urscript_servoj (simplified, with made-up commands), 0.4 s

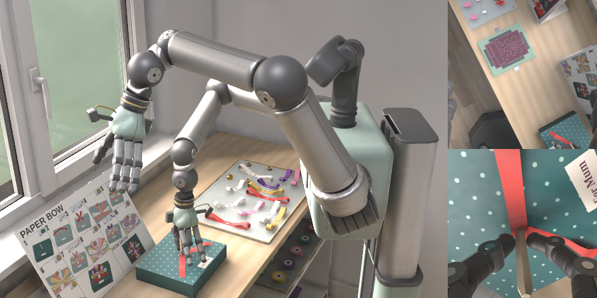R joints 94 42 -114 113 -61 -7 37, 475 -170 77, 7 12 -99, -52 85 6, 10, tips 0 -16 145, 23 95 136, 0 12 146, -23 94 137. L joints 155 14 -132 86 -79 37 -94, 589 197 550, 37 23 -90, 52 -85 0, 126, tips 0 76 145, 23 -74 147, 0 -74 147, -23 -74 147. Torso joints 729. Base. Camera 339 1317 1167, 0 -89 -45, -100 0 -1
right: servoj([1.6342, 0.7360, -1.9861, 1.9781, -1.0733, -0.1285, 0.6508])
right: rq_move(235)
right: set_thumb([0.000, -0.016, 0.145])
right: set_index([0.023, 0.095, 0.136])
right: set_middle([0.000, 0.012, 0.146])
right: set_ring([-0.023, 0.094, 0.137])
left: servoj([2.7102, 0.2375, -2.2995, 1.5059, -1.3779, 0.6471, -1.6380])
left: rq_move(0)
left: set_thumb([0.000, 0.076, 0.145])
left: set_index([0.023, -0.074, 0.147])
left: set_middle([0.000, -0.074, 0.147])
left: set_ring([-0.023, -0.074, 0.147])
set_torso([0.729])
set_base([0.000, 0.000, 0.0000])

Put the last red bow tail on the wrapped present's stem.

right: servoj([1.7233, 0.9148, -2.0033, 2.0547, -1.1143, -0.0788, 0.6001])
right: rq_move(180)
right: set_thumb([0.000, -0.028, 0.145])
right: set_index([0.023, 0.101, 0.130])
right: set_middle([0.000, 0.027, 0.146])
right: set_ring([-0.023, 0.102, 0.130])
left: servoj([2.7100, 0.2376, -2.2980, 1.5087, -1.3774, 0.6456, -1.6347])
set_torso([0.730])
set_base([0.000, 0.000, -0.0002])
